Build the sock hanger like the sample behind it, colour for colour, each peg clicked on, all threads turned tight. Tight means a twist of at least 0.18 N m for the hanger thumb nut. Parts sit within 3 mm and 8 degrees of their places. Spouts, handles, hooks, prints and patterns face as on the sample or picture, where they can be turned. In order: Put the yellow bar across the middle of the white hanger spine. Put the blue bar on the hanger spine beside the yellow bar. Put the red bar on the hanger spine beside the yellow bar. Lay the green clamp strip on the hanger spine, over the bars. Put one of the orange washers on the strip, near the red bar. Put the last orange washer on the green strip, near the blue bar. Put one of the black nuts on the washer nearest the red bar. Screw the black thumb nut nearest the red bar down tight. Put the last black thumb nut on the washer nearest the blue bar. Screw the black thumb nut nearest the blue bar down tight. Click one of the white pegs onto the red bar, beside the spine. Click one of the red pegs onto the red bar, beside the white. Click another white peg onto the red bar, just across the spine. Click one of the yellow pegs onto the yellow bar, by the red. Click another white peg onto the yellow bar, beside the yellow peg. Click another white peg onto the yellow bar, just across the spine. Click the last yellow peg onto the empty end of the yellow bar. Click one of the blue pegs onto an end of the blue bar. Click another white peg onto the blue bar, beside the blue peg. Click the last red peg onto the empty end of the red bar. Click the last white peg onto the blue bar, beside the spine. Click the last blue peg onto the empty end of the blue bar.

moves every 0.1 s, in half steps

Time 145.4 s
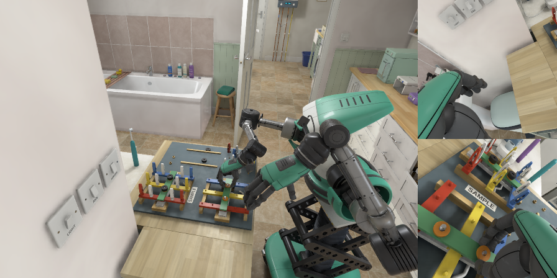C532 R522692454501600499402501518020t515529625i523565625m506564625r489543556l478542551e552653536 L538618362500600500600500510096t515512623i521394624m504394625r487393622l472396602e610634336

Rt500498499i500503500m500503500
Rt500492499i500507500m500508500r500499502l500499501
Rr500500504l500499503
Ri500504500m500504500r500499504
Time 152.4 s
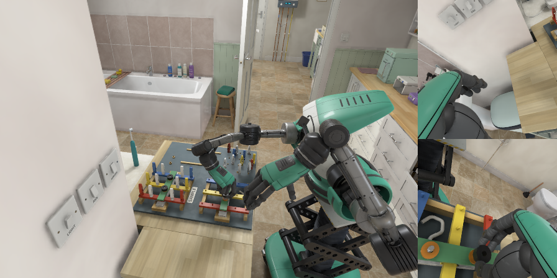C532 R518687436500600500586500449020t515528624i524563626m506562625r490543556l478542551e548657505 L538618362500600500600500510096t515512623i521394624m504394625r487393622l472396602e610634336

R502504500
R500508500
R500510500
R500508500
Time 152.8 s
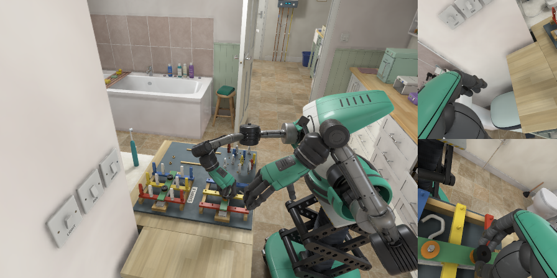C532 R518688436500600500586500449020t515528624i524563626m506562625r490543556l478542551e548658505 L538618362500600500600500510096t515512623i521394624m504394625r487393622l472396602e610634336

R500508500
R500508500
hold
hold
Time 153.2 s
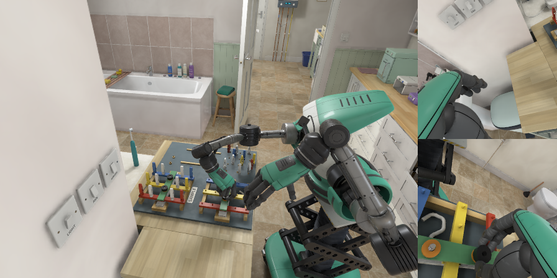C532 R518690436500600500586500449020t515528624i524563626m506562625r490543556l478542551e548659505 L538618362500600500600500510096t515512623i521394624m504394625r487393622l472396602e610633336

R500502500500542502500e497502552
R498502500500584502500
R499502502500602500500
R499504502498604500500e514504604
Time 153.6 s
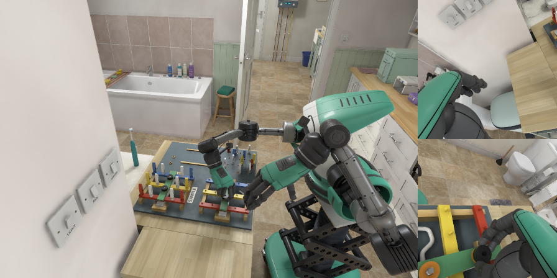C532 R518690436499600501553501415020t514528624i524563626m506562625r490543556l478542551e548660520 L538618362500600500600500510096t515512623i521394624m504394625r487393622l472396602e610634336

R499504502498604500500
R500506502498604500500
R500506502498604500500e519466557
R500506502500604500500
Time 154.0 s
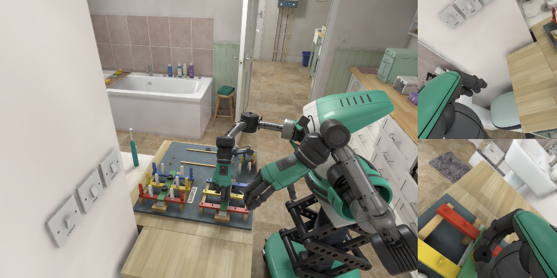C532 R518690436499600501480501402020t513528624i524562625m506562625r490543556l478542551e552656536 L538618362500600500600500510096t515512623i521394624m504394625r487393622l472396602e610634336

R500506502500604498500
R500506502498604500500
R502506501500604500500
R502504500500604500500e490460443
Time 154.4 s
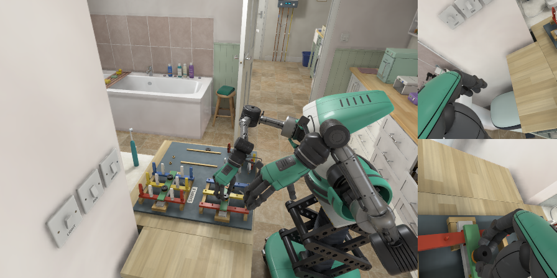C532 R518690436500600500424500435020t513528624i524563625m506562625r490543556l478542551e552648535 L538618362500600500600500510096t515512623i521394624m504394625r487393622l472396602e610634336

R502506500500604500500
R502504500500604500500
R502504500502604500500e491482405
R502506500502604500500e496484402
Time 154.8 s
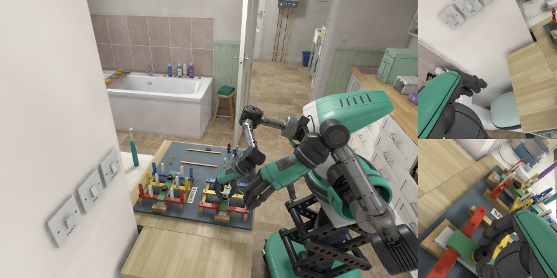C532 R518690436500600500401500515020t513528624i524562625m506562625r490543556l478542551e550642518 L538618362500600500600500510096t515512623i521394624m504394625r487393622l472396602e610634336

R504506499502604500500e509464399
R504506499501604498500t503514496i498491497m500492497e524442397
R502504500500604500500t501505499i499497499m500497499
R502504500500598500500t500499500i500501500m500501500
